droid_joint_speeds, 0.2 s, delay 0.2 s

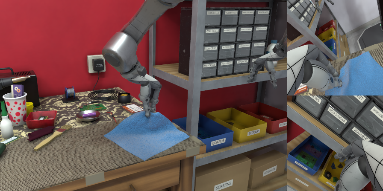R joints -7 -6 -63 129 -41 -104 40, 337 17 841, 0 0 -100, 100 0 0, 104, tips 9 -10 133, 25 112 135, 7 113 135, -11 113 131. L joints -51 91 18 104 132 -55 -97, 274 597 828, 0 1 -100, -32 95 1, 0, tips 17 -45 135, 19 -58 137, 7 -48 68, -11 -45 61. Torso joints 720. Camera -456 985 1148, 85 -43 -30, -45 -89 0

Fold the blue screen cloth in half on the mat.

[0.00, 0.00, 0.00, 0.00, 0.00, 0.00, 0.00, 0.00, 0.000, 0.000, 0.000, 0.000, 0.000, 0.000, 0.000, 0.000, 0.000, 0.000, 0.000, 0.000, 0.09, -0.05, -0.01, -0.14, -0.09, -0.55, -0.52, 1.00, 0.000, 0.000, 0.000, 0.000, 0.000, 0.000, 0.000, 0.000, 0.000, 0.000, 0.000, 0.000, -0.001]
